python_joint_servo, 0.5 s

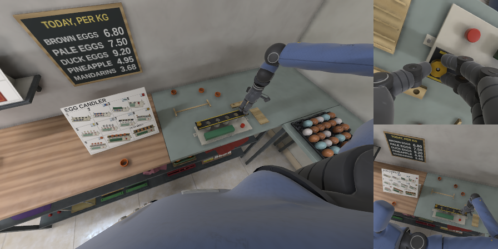R joints 92 74 -109 112 -74 -7 10, 590 -539 95, 0 0 -100, -45 89 0, 13, tips 0 -18 175, 15 17 177, -15 18 177. Torso joints 805. Base. Head -14 56. Camera 123 -28 788, 54 -13 -83, -25 -97 -1
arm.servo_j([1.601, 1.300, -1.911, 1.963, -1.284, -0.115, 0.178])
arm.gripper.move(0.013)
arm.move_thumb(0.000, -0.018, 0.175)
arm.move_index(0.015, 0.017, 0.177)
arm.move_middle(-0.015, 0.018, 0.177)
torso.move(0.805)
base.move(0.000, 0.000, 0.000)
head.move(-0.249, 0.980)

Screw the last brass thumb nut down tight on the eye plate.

arm.servo_j([1.544, 1.310, -1.838, 1.969, -1.304, -0.123, 1.163])
arm.gripper.move(0.000)
arm.move_thumb(0.000, 0.009, 0.161)
arm.move_index(0.015, -0.005, 0.167)
arm.move_middle(-0.015, -0.003, 0.168)
